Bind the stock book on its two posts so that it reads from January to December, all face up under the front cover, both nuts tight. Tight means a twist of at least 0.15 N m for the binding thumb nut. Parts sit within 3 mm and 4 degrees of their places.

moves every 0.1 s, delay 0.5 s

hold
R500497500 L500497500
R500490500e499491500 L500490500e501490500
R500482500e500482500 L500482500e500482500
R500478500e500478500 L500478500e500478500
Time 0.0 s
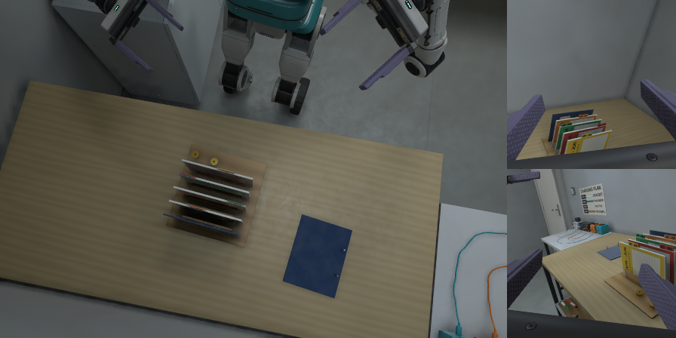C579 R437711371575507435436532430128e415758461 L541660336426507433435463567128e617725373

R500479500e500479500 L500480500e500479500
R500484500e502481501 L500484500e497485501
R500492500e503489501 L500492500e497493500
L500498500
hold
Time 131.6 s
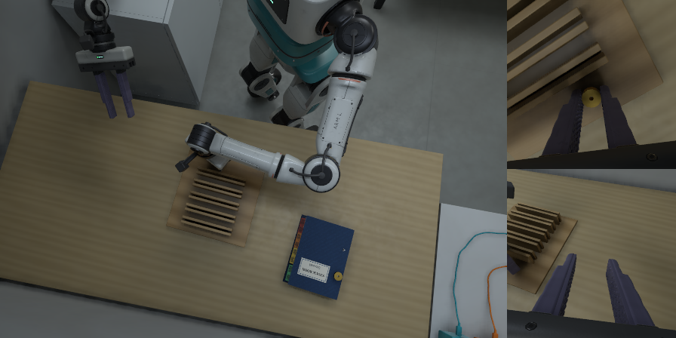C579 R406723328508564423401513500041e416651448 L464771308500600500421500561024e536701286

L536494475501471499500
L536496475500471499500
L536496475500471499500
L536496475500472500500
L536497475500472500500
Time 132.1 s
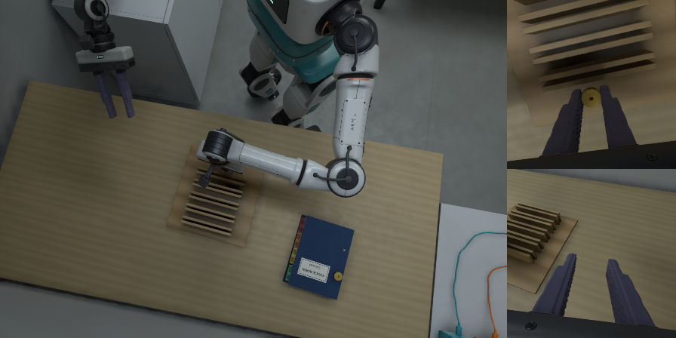C579 R406723328508564423401513500041e416652448 L477762299500600500404500528024e550696282

L535498476500472500500
L535499475500472499500
L536499475500472499500
L536499475500472500500
L536499475499472500500
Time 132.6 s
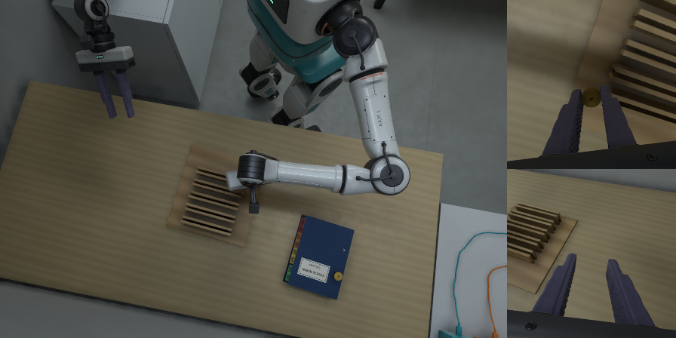C579 R406723328508564423401513500041e416652448 L497759285500600500404500473024e572689283

L536500475500472499500
L536501475500472499500
L536501475500471500500
L536501475499472500500
L536501475499472500500e514493510
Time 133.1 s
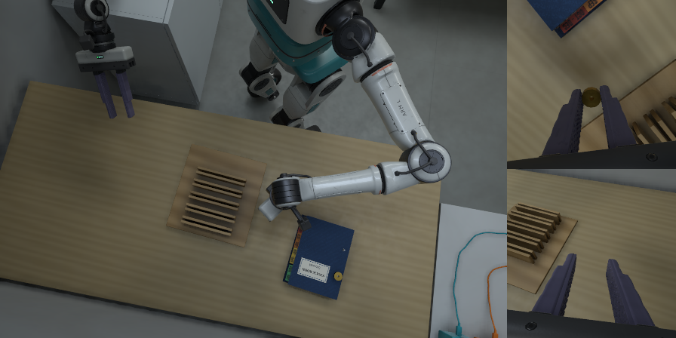C579 R406723328508564423401513500041e416652448 L516758272500600500431500427024e589680288

L536503475500471500500e510495508
L536504474500471500500e508494507
L538505474499473499500
L536506475499476499500
L533509477500481500500
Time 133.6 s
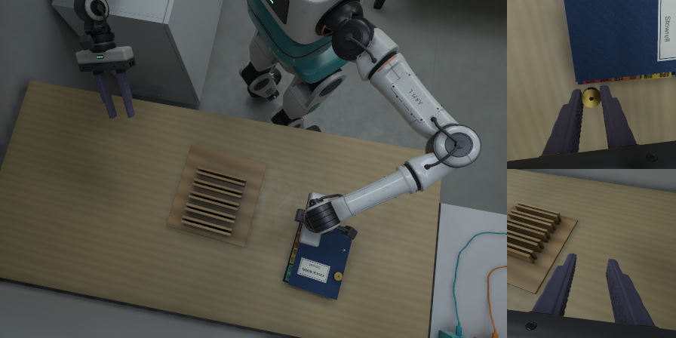C579 R406723328508564423401513500041e416652448 L536759258500600500479500402024e599671294

L528511481500488500500
L519510486499494500500
L511508492
L505504497
hold
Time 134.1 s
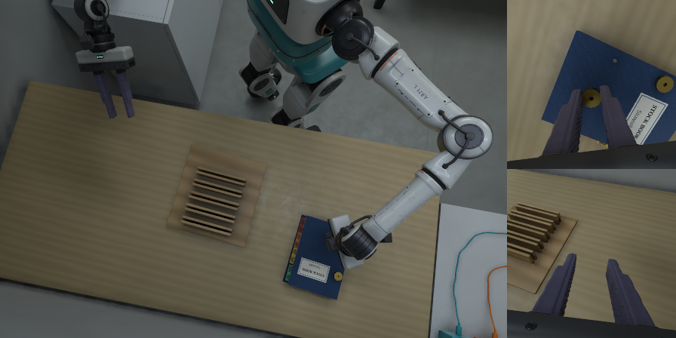C579 R406723328508564423401513500041e416652448 L556761244500600500530500405024e603669298

hold
hold
hold
L499502501
L499503502
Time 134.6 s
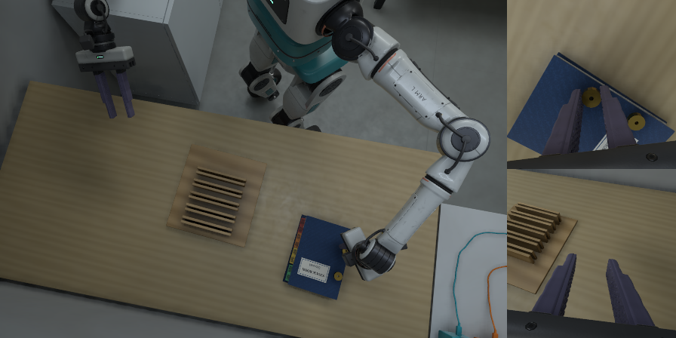C579 R406723328508564423401513500041e416652448 L565766238500600500541500409024e602669297

L499505502
L500505500
L500505500
L500504500
L500503500501504500500
L500501500500523500500
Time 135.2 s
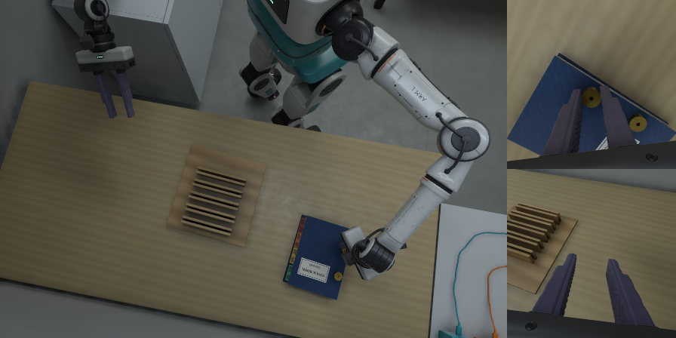C579 R406723328508564423401513500041e416652448 L565766238500600500541500409024e602669297

L500501500500544500500
L500501500500554500500
L500501500500555499500
L500501500500555499500
L500501500500556500500e502503501
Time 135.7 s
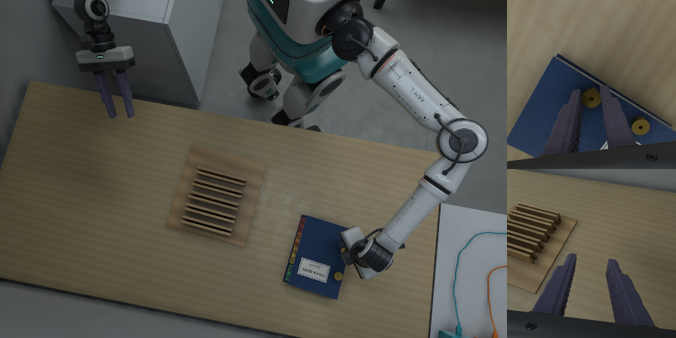C579 R406723328508564423401513500041e416652448 L565768239500600500539500408024e602670296

L500501500500556500500
L500501500500555500500
L500501500500555500500
L500501500500556500500
L500501500500556500500
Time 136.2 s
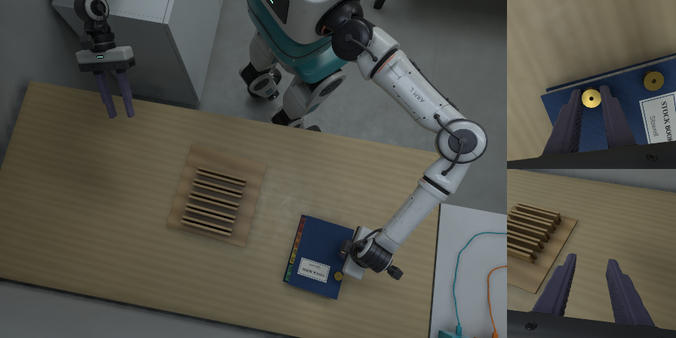C579 R406723328508564423401513500041e416652448 L565769239501600500449500414024e601670296

L500501500500555500500
L500501500500555500500
L499501500500556500500e501504500
L499501500500556500500
L499501500500555500500
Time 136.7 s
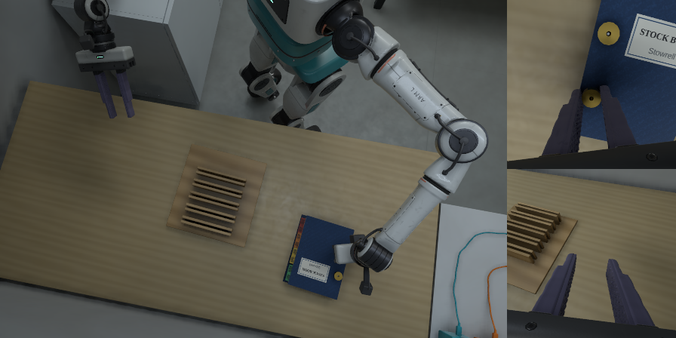C579 R406723328508564423401513500041e416651448 L565769239500600500400500502024e602670297

L499501500500555500500
L499501500500556499500
L499501500500556499500
L499501500500555500500
L499501500500555500500
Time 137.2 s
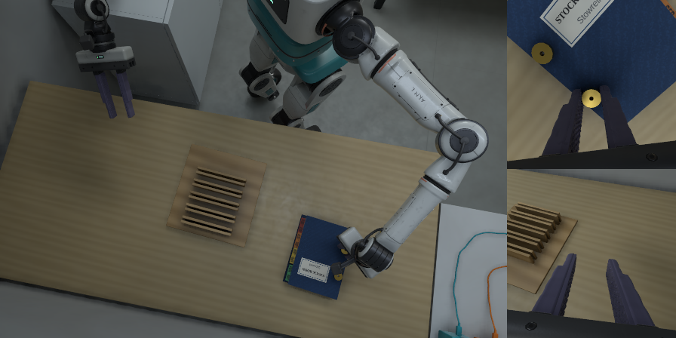C579 R406723328508564423401513500041e416652448 L565769239500600500452500588024e602671297

L500501500500556500500e501503500
L500501500500556500500
L500501500500555500500
L500501500500555500500
L500501500500552499500
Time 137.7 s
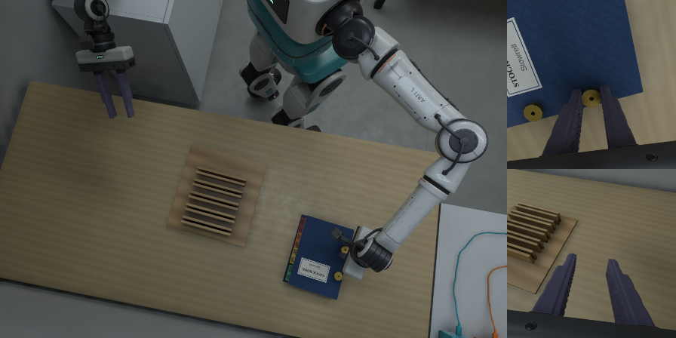C579 R406723328508564423401513500041e416651448 L565769239500600500551500586023e602671297

L500501500500533499500
hold
hold
L500501500500500500500
hold
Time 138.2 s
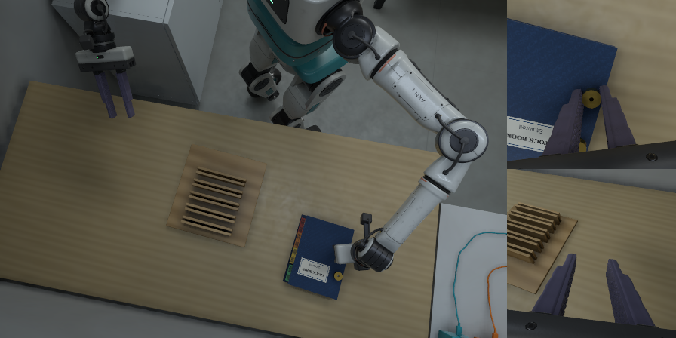C579 R406723328508564423401513500041e416651448 L565769239500600500600500499023e602671297

hold
L500501500500500500515
L500501500500500500510
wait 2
L500500499500496500500
L500499499500477500500
L500499500500457500500
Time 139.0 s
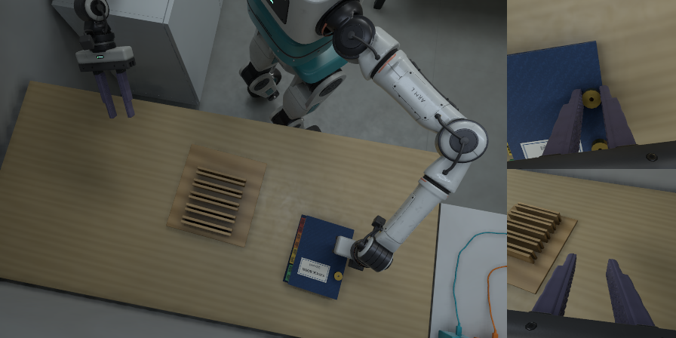C579 R406723328508564423401513500041e416651448 L565769239500600500595500470023e602671297

L500500500500448500500e501503500
L500500500500447500500
L499500500500447501500
L500500501500446500500
L500500500500446500500
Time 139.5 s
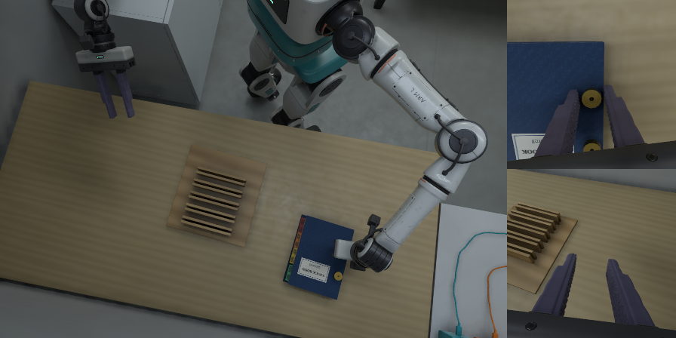C579 R406723328508564423401513500041e416651448 L565769239500600500600500493033e602671297

L500500500500447500500
L500500499500447500500
L500500500500447500500
L500500500500447500500
L500500500499446500500e502502501
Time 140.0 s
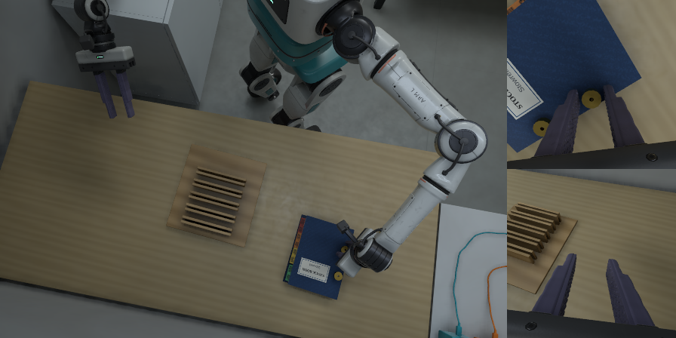C579 R406723328508564423401513500041e416651448 L565769239501600500559500580033e602671297

L500500500499446500500
L500500500500447501500
L500500500500447500500
L500500500500446500500
L500500500500447500500
